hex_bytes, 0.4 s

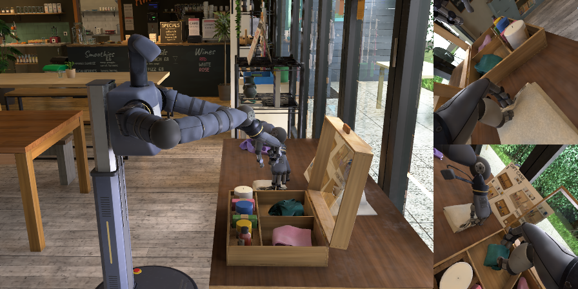R 175 538 1494, 0 100 0, 89 -1 45, 26, tips 15 26 124, 24 67 126, 6 67 125, -10 40 66, -22 39 60. L 234 710 1666, 0 100 3, 4 -3 100, 10, tips 15 -31 124, 24 -56 126, 7 -57 125, -10 -40 67, -22 -39 59. Base. Camera 743, 0 30 95, 100 2 0

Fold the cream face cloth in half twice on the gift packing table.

800800800800800800BA68008008008008008008008008008008008008008008007FE80F7FF81A7FC801FFF8027B47FF7FE8587F3802855800800800800800800800800800800
